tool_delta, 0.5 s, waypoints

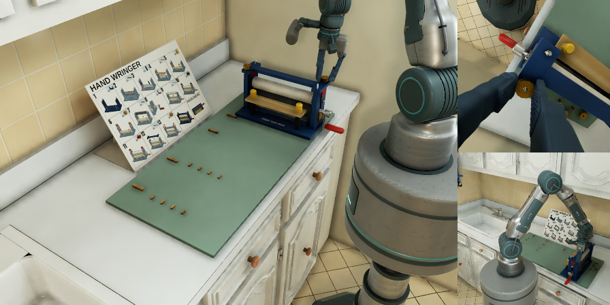R 299 653 1299, -5 100 0, -95 -5 30, 24. Base. Camera 852, -1 60 80, 100 2 0

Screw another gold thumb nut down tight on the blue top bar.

R490492500499493629496 B500500500
